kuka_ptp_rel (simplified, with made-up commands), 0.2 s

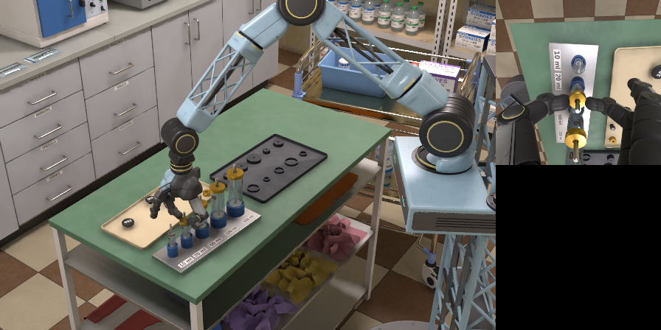R joints 15 50 28 97 -33 42 67, 761 62 103, 1 0 -100, 80 -60 1, 24, tips 0 -26 156, 30 96 176, 0 21 156, -30 96 175. Torso joints 626. Camera 464 1643 1300, 6 -84 -53, -100 -7 0

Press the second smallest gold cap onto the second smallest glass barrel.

PTP_REL {A1 0.25, A2 -0.75, A3 0.30, A4 0.16, A5 0.42, A6 0.52, A7 -0.31}
GRIP(8.8)
SET_thumb({thumb_x 0.0, thumb_y -2.7, thumb_z 1.0})
SET_index({index_x 0.0, index_y 5.3, index_z -2.9})
SET_middle({middle_x 0.0, middle_y 2.9, middle_z 1.0})
SET_ring({ring_x 0.0, ring_y 5.3, ring_z -2.5})
